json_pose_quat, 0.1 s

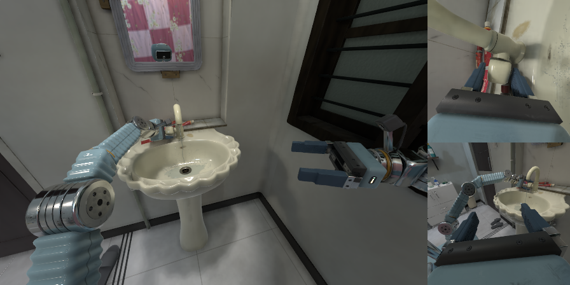R 262 -297 974, 55 83 -11, 83 -55 4, 94. L 788 4 842, 73 -50 -47, -54 -1 -84, 56. Camera 59 -27 1178, 83 -24 -51, -28 -96 0
{"right": {"position": [0.262, -0.297, 0.974], "rotation": [0.300, -0.650, -0.366, -0.594], "gripper": 0.094}, "left": {"position": [0.788, 0.004, 0.842], "rotation": [0.166, -0.516, 0.683, -0.490], "gripper": 0.056}}

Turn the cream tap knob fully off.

{"right": {"position": [0.262, -0.298, 0.974], "rotation": [0.300, -0.650, -0.367, -0.594]}, "left": {"rotation": [0.164, -0.518, 0.684, -0.487]}}
